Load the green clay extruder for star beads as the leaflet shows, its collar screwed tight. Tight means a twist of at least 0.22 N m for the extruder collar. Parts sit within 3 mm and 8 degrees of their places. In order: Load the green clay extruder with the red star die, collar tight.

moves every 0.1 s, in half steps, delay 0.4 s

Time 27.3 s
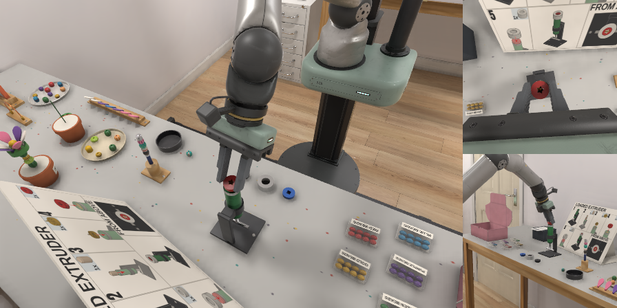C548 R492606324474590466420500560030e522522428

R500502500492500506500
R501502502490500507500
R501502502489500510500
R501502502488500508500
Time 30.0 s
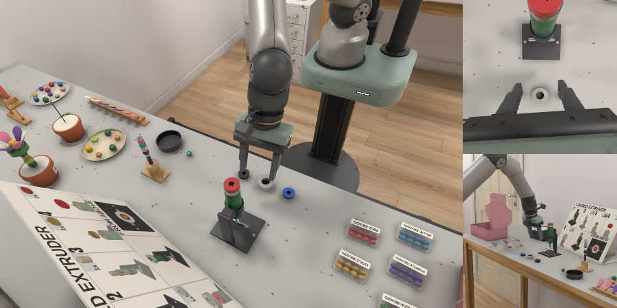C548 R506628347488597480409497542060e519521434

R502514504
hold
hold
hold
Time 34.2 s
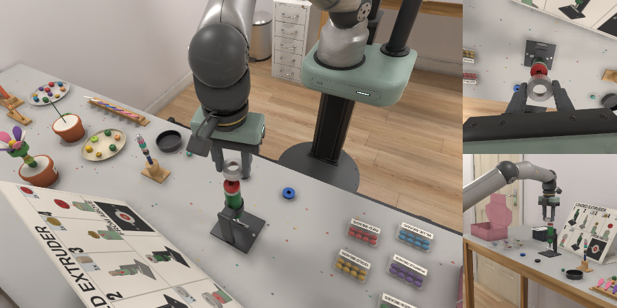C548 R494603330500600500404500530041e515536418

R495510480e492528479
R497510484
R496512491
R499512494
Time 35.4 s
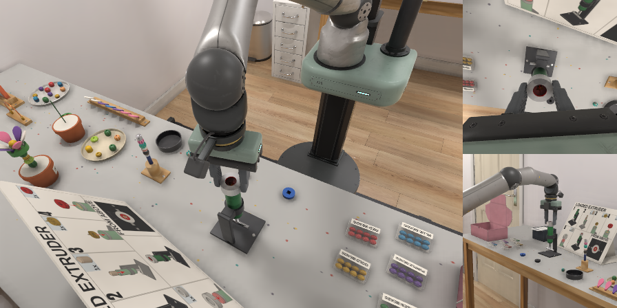C548 R492609326500600500405500530041e514543413

R502504499500606500500e511492495
R502504499500606500500
R500504500500604500500
R500504500500604500500
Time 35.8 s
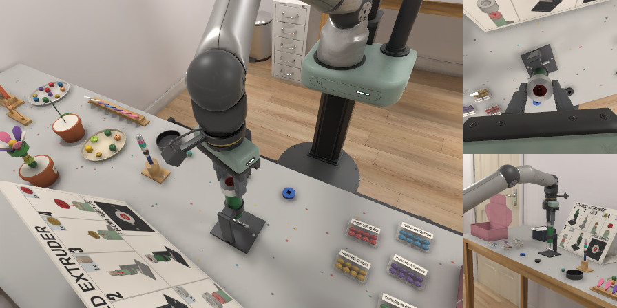C548 R492609326500600500448500585041e517540412

R500504500500604500500
R500504500500606500500
R500504500500606500500
R500504500500604500500
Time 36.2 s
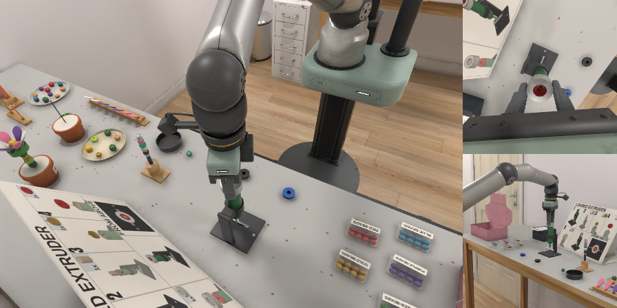C548 R492609326500600500515500599041e519538411

R500504500500604500500
R500504500500606500500e513494494
R500504500500606500500
R500504500500604500500
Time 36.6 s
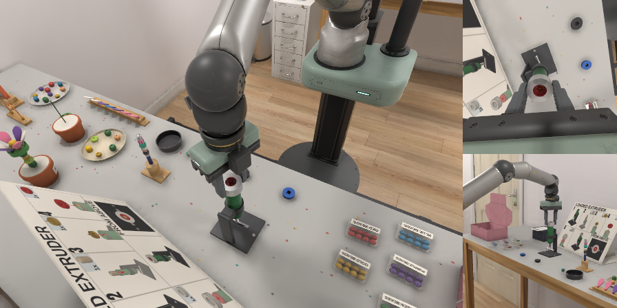C548 R492609326500600500582500558041e523535409

R500504500500604500500
R500504500500606500500
R500504500500606500500
R500504500500604500500
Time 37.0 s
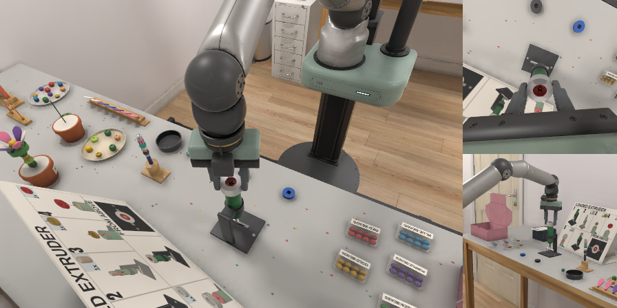C548 R492609326500600500598500482041e527534408

R500504500500604500500
R500504500500606500500
R500504500500606500500e513498491
R500504500500604500500
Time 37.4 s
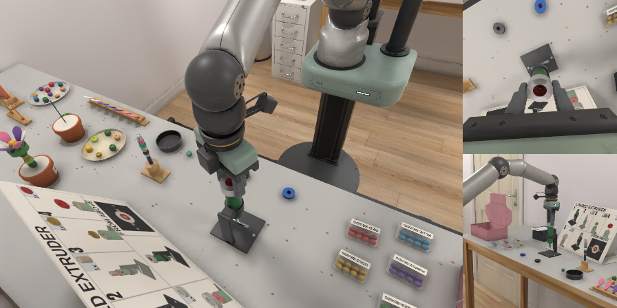C548 R492609326500600500547500412041e532532405

R500504500500604500500
R500504500500606500500
R500504500500606500500
R500504500500604500500
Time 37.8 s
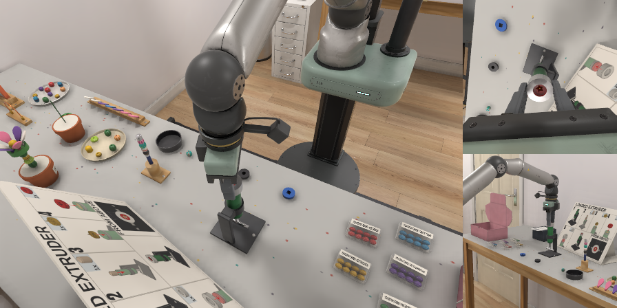C548 R492609326500600500479500402041e535531403

R500504500500604500500
R500504500500606500500
R500504500500606500500
R500504500500600500500e511502490
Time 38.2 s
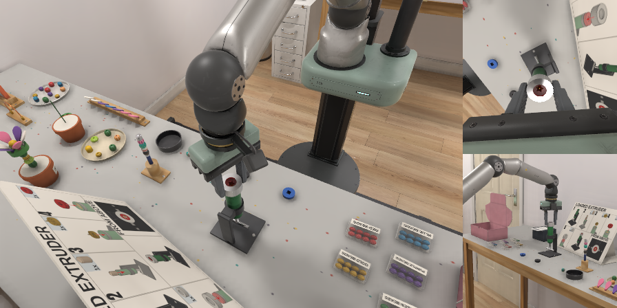C548 R492609326500600500411500455041e540531400

R500504500500576500500
R500506500500552500500e524508481
R500506500500540500510e548518466
R500504500500522500500
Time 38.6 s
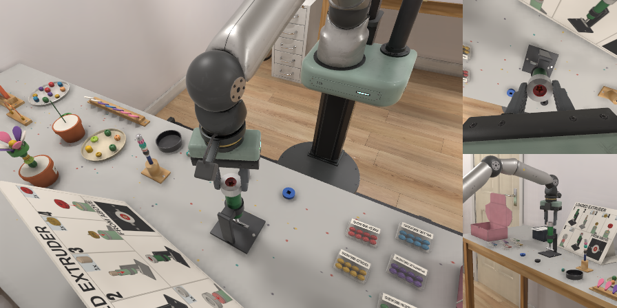C548 R492609326500600500403500523041e544531398

R500502500500508500500e514506489
R498496501
hold
hold
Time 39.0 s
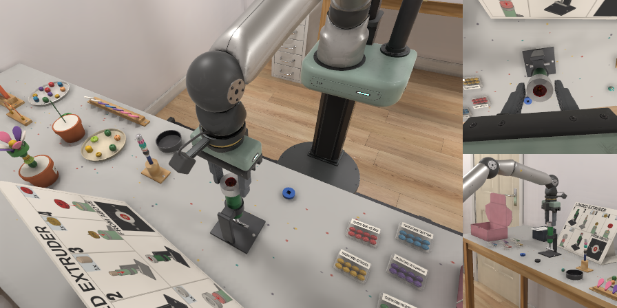C548 R493610325500600500419500558051e550533393

hold
hold
hold
R500500500500454500500
R500498500500408500500
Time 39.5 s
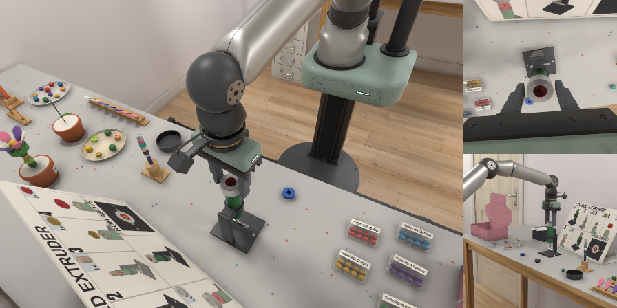C548 R492609326500600500419500559051e551534392

R498498501500394500500
R500500500500392500500
R500502500500392500500
R500500500500394500500
R500498500500394500500
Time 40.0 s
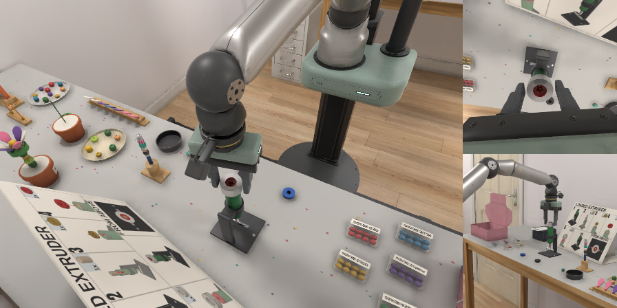C548 R492609326500600500402500518051e550533393

R500500500500392500500
R500500500500392500500
R500500500502394499500
R500500500502394499500
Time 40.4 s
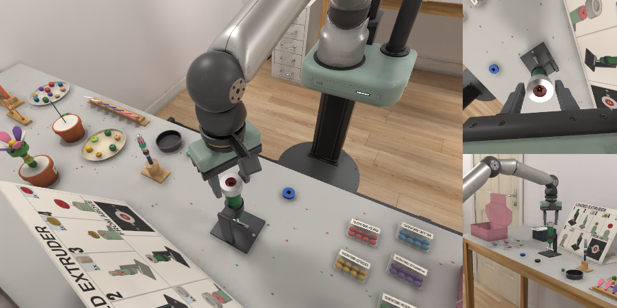C548 R492609326500600500420500440051e546531396

R499502498500392500500
R500500500500392500500
R500500500500394500500
R500500500500394500500
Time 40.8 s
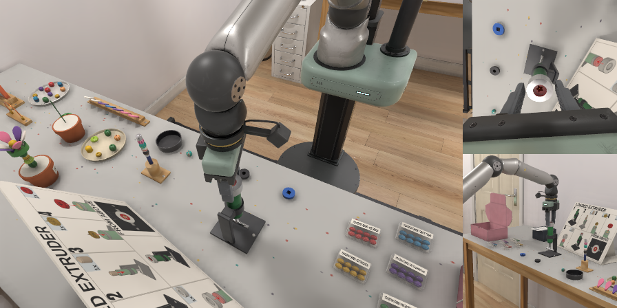C548 R492609326500600500490500400051e542531399

R500500500500394500500
R500500500500394500500
R500500500500392500500
R500500500500392500500
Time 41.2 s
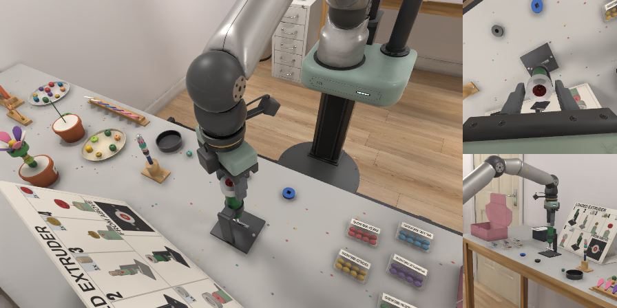C548 R492609325500600500567500426051e538531401

R500500500500394500500
R500500500500394500500
R500500500500392500500
R500500500500392500500
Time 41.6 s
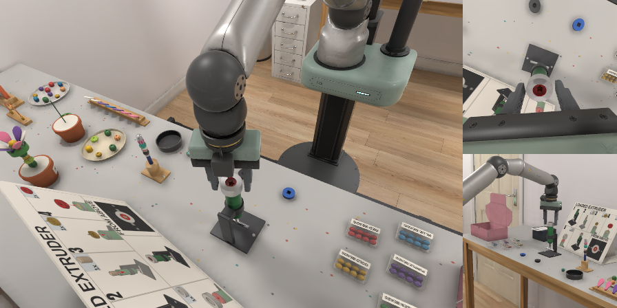C548 R492609325500600500600500499051e534531404

R500500500500394500500
R500500500500394500500
R500500500500394500500
R500500500500392500500e478510513
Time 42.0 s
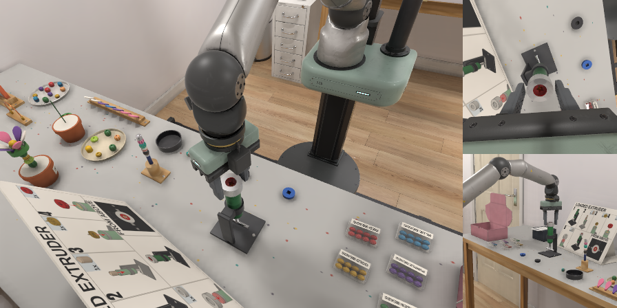C548 R492609325500600500568500573051e529533406

R501500502500392500500
R501500502500394500500
R500500500498398501500
R500502500500424500500
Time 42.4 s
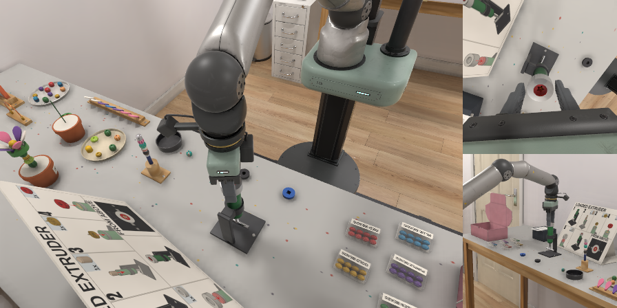C548 R493609325500600500493500600051e525534408

R500500500500452500500
R499500498500466500500
R498500501500468500500
R500500500500468500500
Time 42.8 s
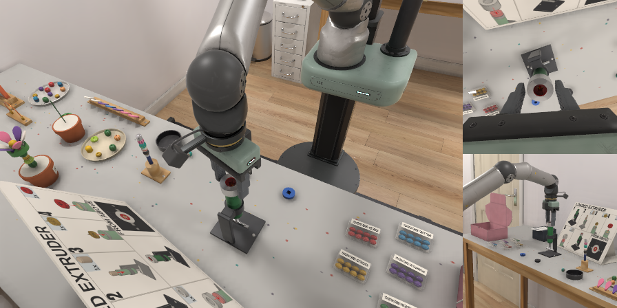C548 R492609326500600500425500566051e521536410

R503502501500468500500e468528511
R500500500500476500500e457538517
hold
hold
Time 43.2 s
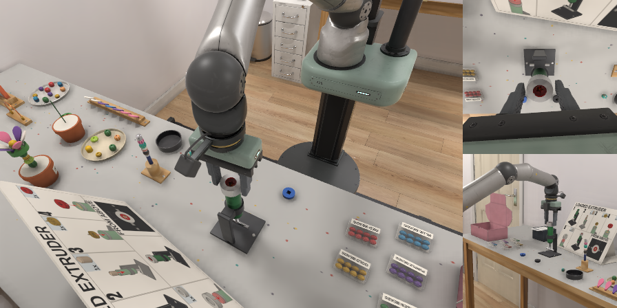C548 R492609326500600500409500542051e520537411

R502502499500500500479
R500502500
hold
hold
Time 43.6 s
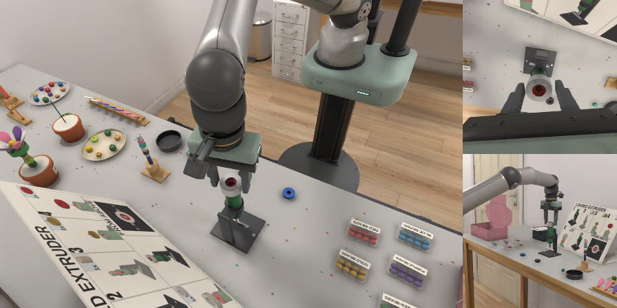C548 R492609326499600500404500529051e514542413

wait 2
R501500502499544498500
R501500502499588498500
R501500502500604500500
R502500499500606500500
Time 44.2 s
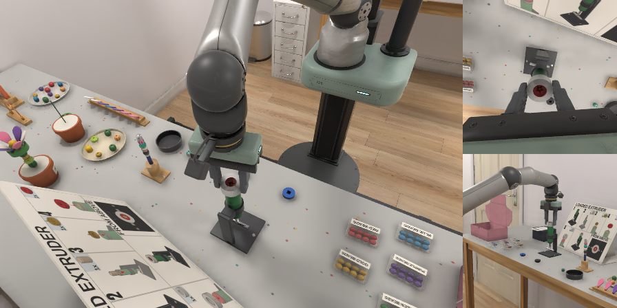C548 R492609326499600500404500529041e514542413

R502500499499604498500e511492495
R502500499499604498500
R502500499500604500500
R502500499500604500500
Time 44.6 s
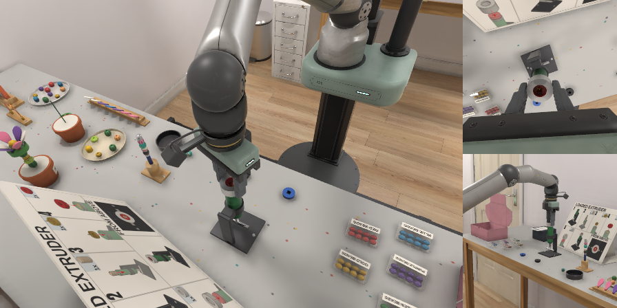C548 R492609326499600500440500580041e516540412

R502500499500604500500
R502500499500604500500
R502500499500604500500
R501500497500604500500
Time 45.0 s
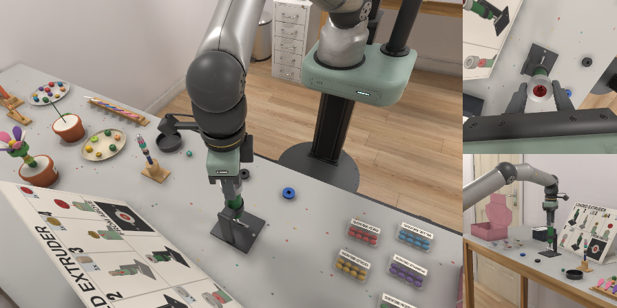C548 R492609326500600500526500597041e521537410

R501500497500602500500e513494494
R501500497500602500500
R499500498498604501500
R499500498500604500500
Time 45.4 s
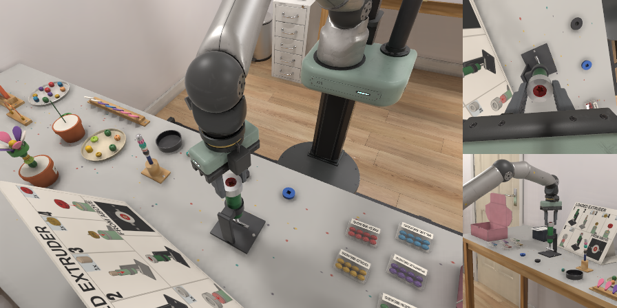C548 R492609326500600500582500557041e524535409

R499500498500604500500
R499500498500604500500
R499500498500604500500
R499500498500604500500
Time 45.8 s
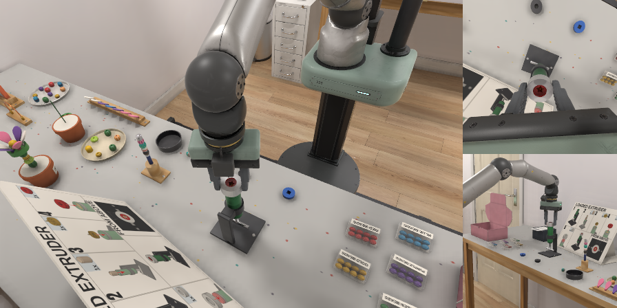C548 R492609326500600500598500481041e527533407

R499500498500604500500
R499500498501604502500e514498493
R497500499501604502500
R498500501500604500500
